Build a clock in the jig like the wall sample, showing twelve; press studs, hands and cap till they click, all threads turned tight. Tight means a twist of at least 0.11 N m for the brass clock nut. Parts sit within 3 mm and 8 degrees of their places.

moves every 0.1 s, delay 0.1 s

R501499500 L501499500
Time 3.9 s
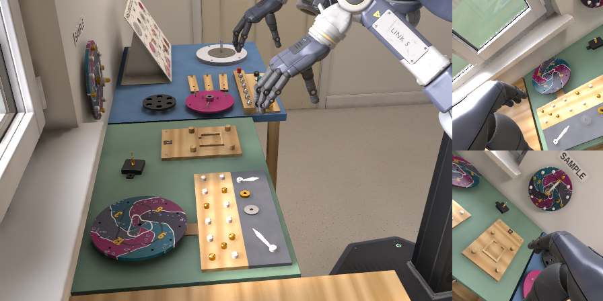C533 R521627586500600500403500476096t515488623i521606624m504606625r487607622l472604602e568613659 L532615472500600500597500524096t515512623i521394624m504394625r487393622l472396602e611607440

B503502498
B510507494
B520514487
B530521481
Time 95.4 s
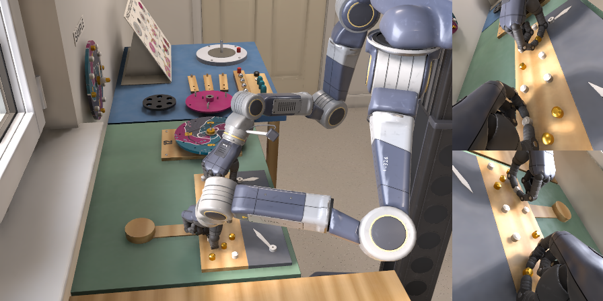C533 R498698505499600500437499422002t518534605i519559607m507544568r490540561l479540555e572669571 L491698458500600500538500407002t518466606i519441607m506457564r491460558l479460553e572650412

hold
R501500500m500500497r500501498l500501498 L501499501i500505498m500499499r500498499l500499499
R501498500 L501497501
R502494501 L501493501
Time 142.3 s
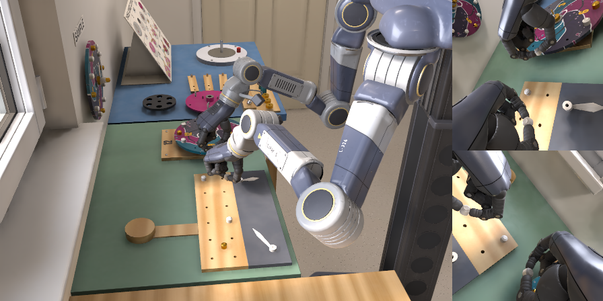C533 R488683542500600500410500456003t518534606i519558608m507545563r490542556l478541551e576670572 L500686508500600500574500433003t518466606i518442607m507455562r490457556l478459551e544641416

R488492546500518500500 L502492541500510501500
R488494546500518500500 L501493541500510500500
R487495546500518500500 L501494542501510500500
R487496546501518500500 L502495542501510500500
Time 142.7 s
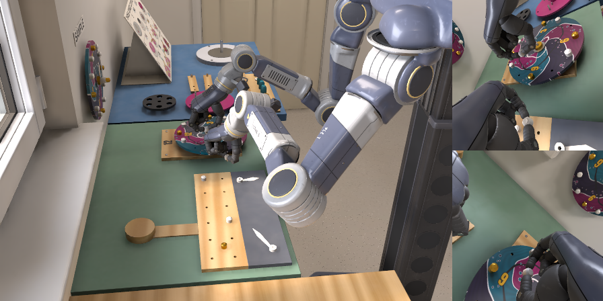C533 R482681562500600499402500481003t518534606i519558608m507545563r490542556l478541551e573669574 L499683526500600500564500423003t518466606i518442607m507455562r490457556l478459551e531639429

R488498546501518500500 L502496541500510500500e477491533
R488499546500518500500 L502497541500509500500e478489534
R488501545500518500500 L501498540501509501500e483491533
R489505538501515500500 L502501532501508501500e489494527
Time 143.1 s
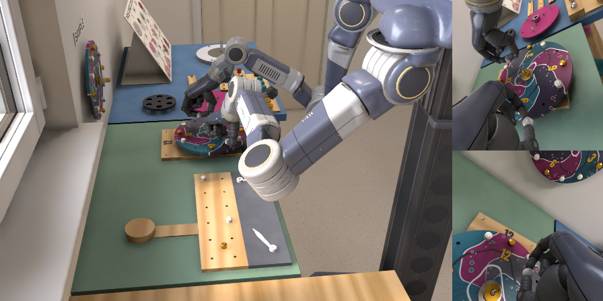C533 R475681582500600499400500509003t518534606i519558608m507545563r490542556l478541551e568668577 L499682544500600499552499414003t518466606i518442607m507455562r490457556l478459551e521635444

R492508528501511501500 L501503522501505500500
R497509515501506501500 L501506511501503500500
R500508503 L501507503
R501505499 L501505499
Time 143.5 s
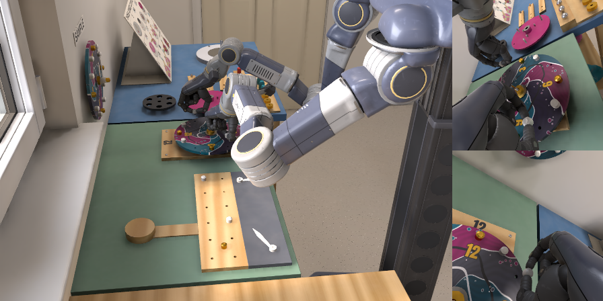C533 R472684590500600500402500519003t518534606i519558608m507545563r490542556l478541551e568668577 L499684551500600500547500412003t518466606i518442607m507455562r490457556l478459551e520635449

R501502498500500500500
R501500499
hold
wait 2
L502499498
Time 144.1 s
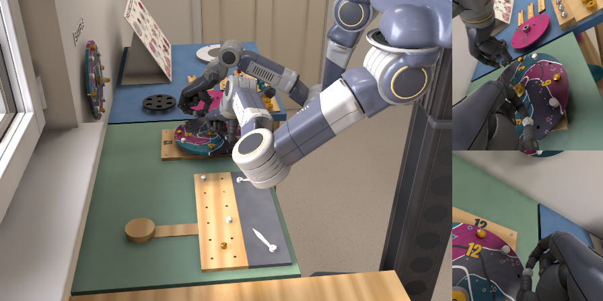C533 R472685590500600500402500519003t518534606i519558608m507545563r490542556l478541551e568668577 L499685551500600500547500412003t518466606i518442607m507455562r490457556l478459551e520635449

R501499498
hold
hold
hold
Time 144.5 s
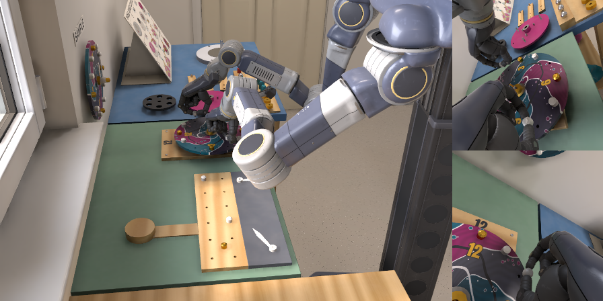C533 R473685589500600500402500519003t518534606i519558608m507545563r490542556l478541551e568668577 L499685550500600500547500412003t518466606i518442607m507455562r490457556l478459551e520636449

R500504500 L501505499
R500509500 L501511499
R500510500 L500512499
R500508500 L500510500
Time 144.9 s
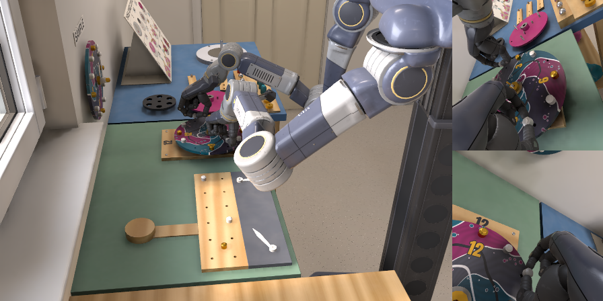C533 R472688590500600500402500519003t518534606i519558608m507545563r490542556l478541551e569668576 L499688550500600500547500412003t518466606i518442607m507455562r490457556l478459551e521637449

R501506500 L501507500
R501505499 L501505500
R501503499 L501502499
hold
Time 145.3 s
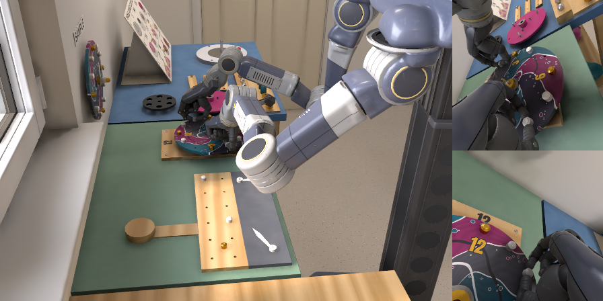C533 R472691590500600500402500519003t518534606i519558608m507545563r490542556l478541551e570668576 L499691551500600500547500412003t518466606i518442607m507455562r490457556l478459551e522638449

hold
hold
Rt500502499i500497498 Lt500497499i500503498
Rt500501500i500499500 Lt500499500i500501500
Rt500498500i500501500 Lt500502500i500499500
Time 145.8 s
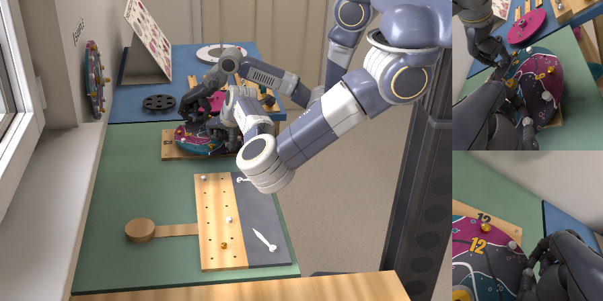C533 R472691590500600500402500519003t518534606i518559607m507545563r490542556l478541551e570668576 L499691550500600500547500412003t518466606i518442607m507455562r490457556l478459551e522638449

Rt500496501i500503500 Lt500503500i500497500
Rt500497500 Lt500503500
hold
R501495500t500497500i499505500m500499504r500498503l501498502 L501497500t500503500i499495500m500501504r500501502l500501502
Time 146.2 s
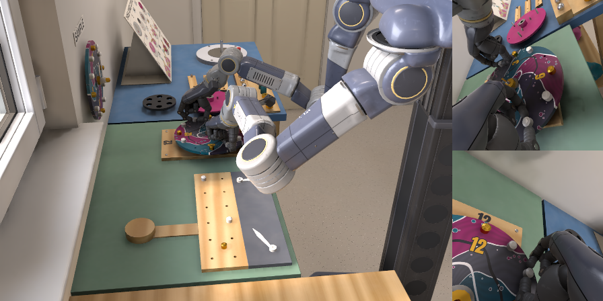C533 R472691590500600500402500519008t518530606i518561608m507545563r490542556l478541551e570668576 L499691550500600500547500412007t517469606i518439607m507455562r490457556l478459551e522638449

R501489500m500500506r500498506l501498505 L501490499m500501506r500502506l500502505
R501483496500499500500m500500506r500498506l500498505 L501486493500498500500m500500506r500501504l500501504
R502479489500496500500m500500506r500500503 L501486482500495500500m500500506r500503504e500496485
R503480477500492500500m500499505r500500502l500500502 L501489469500492500500m500500505r500502504l500500502
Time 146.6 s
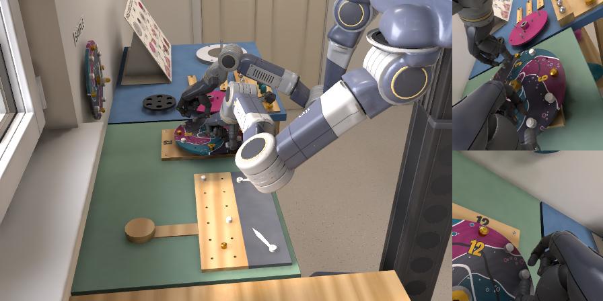C533 R472686589500600500402500518013t518528606i517566608m507545569r491540562l478539556e568668577 L499687548500600500549500413012t518472606i517434607m507455569r490458561l478460555e522637446

R505487462500487500500m500499504r500500502l501500502 L501491457500490500500m500501504
R507493453500483500500 L501494451500489500500m500501503
R508496451500482500500r500500502l500500502 L501496450500488500500r500500502l501500502e524505461
R507498451500482500500r500500502 L502498450499487500500e526503462
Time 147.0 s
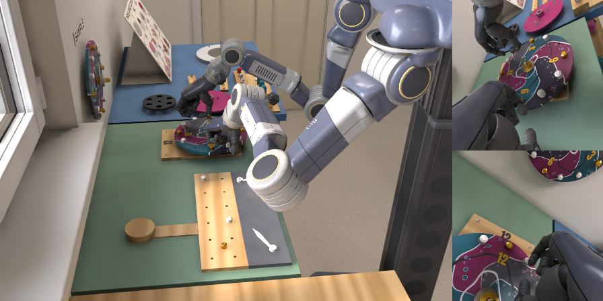C533 R475681572500600500400500497012t518528606i517566608m507544574r491540564l479539558e569668575 L500684530500600501562501421011t518472606i517434607m507457574r490461564l478460557e531640430

R506500452500482500500 L501499451499487500500r500499501e529503464
R506501452500482500500 L501500451499488499500r500499501l500500501e532502465
R507501452500483500500 L501500450499488499500l500501501e534499467
R507502451499483500500 L501501450499488500500e536497468
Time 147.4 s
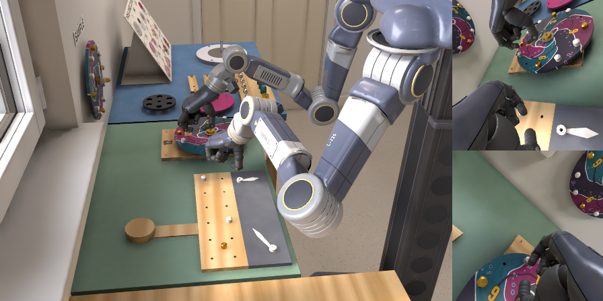C533 R478681554500600501403500474012t518528606i517566608m507544574r491540566l478539559e568668574 L500683511500600500574500433011t518472606i517434607m507457574r490460566l479460559e542641418

R507504452499482500500 L500502451500488500500e538495471
R506506452500482500500 L500504451500488500500e539493474
R506508452500482500500 L501505451499488500500e539491477
R506511458500485500500 L501507457499489500500e535492482
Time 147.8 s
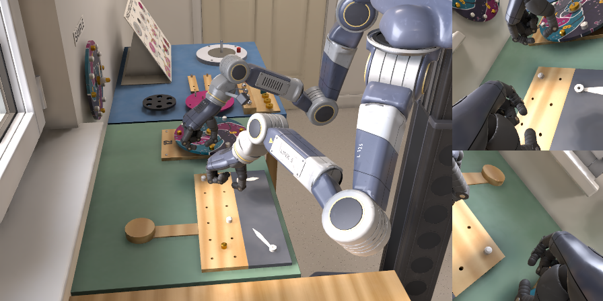C533 R481683533500600500414500449012t518528606i517566608m507544574r491540566l478539559e566668573 L501684490500600501585501448011t518472606i517434607m507457574r490460566l478461560e560639406

R505514468499488500500 L501510466500491500500
R503514480499492501500 L501511479500494500500
R502512493 L501511492
R501508500 L501508500
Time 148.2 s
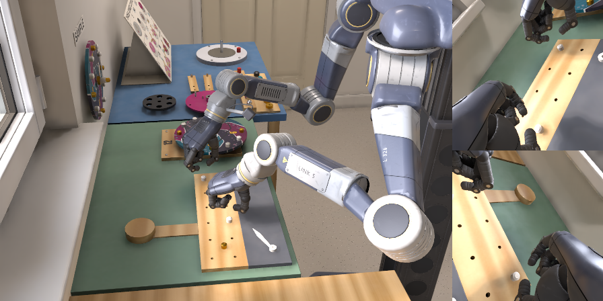C533 R484689517500600500425500434012t518528606i517566608m507544574r491540566l478539559e564667572 L502689474500600501592500460011t518472606i517434607m507457574r490460566l478461560e574637401

hold
R501500501
hold
hold
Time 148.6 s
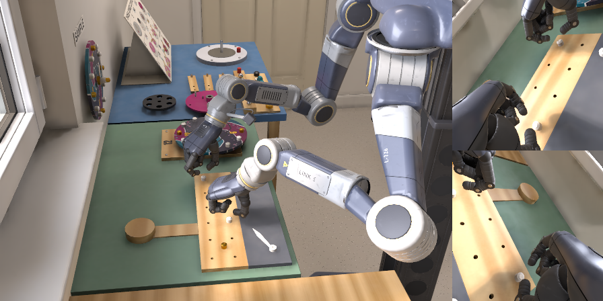C533 R484691518499600500425500434012t518528606i517566608m507544574r491540566l478539559e565668572 L502690474500600500592500460011t518472606i517434607m507457574r490460566l478461560e574638401

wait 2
R501500502 L500500501
hold
L501499501
hold
L501499501
